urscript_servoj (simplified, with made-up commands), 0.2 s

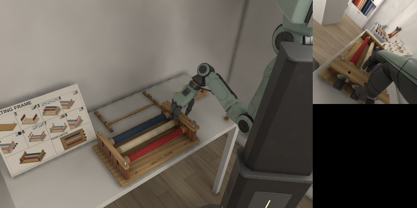R joints -34 2 106 40 -103 -88, 323 316 935, 7 8 -99, -65 76 2, 62, tips 20 14 149, 31 96 150, 9 96 150, -13 49 79. Torso joints 789. Base. Camera -752 396 1871, 77 4 -63, 8 -100 4
servoj([-0.5907, 0.0307, 1.8426, 0.6918, -1.7922, -1.5299])
rq_move(117)
set_thumb([0.020, 0.014, 0.149])
set_index([0.031, 0.096, 0.150])
set_middle([0.009, 0.096, 0.150])
set_ring([-0.013, 0.049, 0.079])
set_torso([0.789])
set_base([0.000, 0.000, 0.0000])

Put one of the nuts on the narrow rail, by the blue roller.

servoj([-0.5792, 0.0480, 1.8916, 0.7007, -1.8276, -1.4623])
rq_move(122)
set_thumb([0.019, 0.016, 0.149])
set_index([0.030, 0.096, 0.150])
set_base([0.000, 0.000, 0.0005])
